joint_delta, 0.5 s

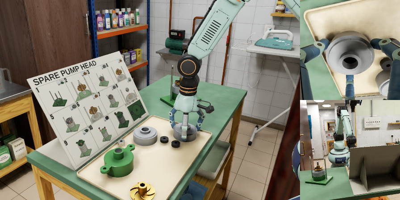R joints -11 31 113 -3 28 -35, 420 88 828, -1 0 -100, 66 75 -1, 85, tips 0 -50 147, 44 25 147, -44 25 147. Torso joints 258. Base. Camera 147 805 1296, 46 -78 -42, -86 -51 1

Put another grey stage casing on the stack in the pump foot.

R501480501502518497483t500511498i485492498m516491497 B500500500
